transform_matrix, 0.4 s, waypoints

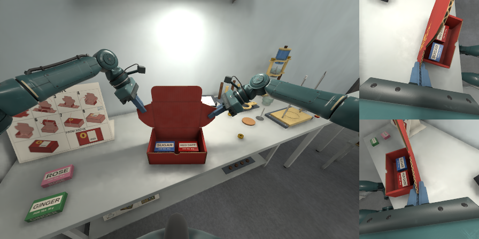R 577 -145 151, 7 74 -67, 100 -9 1, 2. L 579 141 181, 4 -42 -90, -100 -8 -1, 2. Base. Camera 116 -2 472, 80 -1 -60, -2 -100 0
right matrix: 0.057 0.996 0.074 0.577 0.669 -0.093 0.738 -0.145 0.741 0.007 -0.671 0.151; gripper: 0.002
left matrix: 0.064 -0.997 0.042 0.579 -0.902 -0.076 -0.424 0.141 0.426 -0.011 -0.905 0.181; gripper: 0.002
base: 0.000 0.000 0.000

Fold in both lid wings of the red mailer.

right matrix: 0.344 0.860 0.376 0.555 0.581 -0.510 0.635 -0.138 0.738 0.000 -0.675 0.149; gripper: 0.000
left matrix: 0.440 -0.870 0.223 0.563 -0.785 -0.493 -0.375 0.135 0.437 -0.010 -0.900 0.181; gripper: 0.000
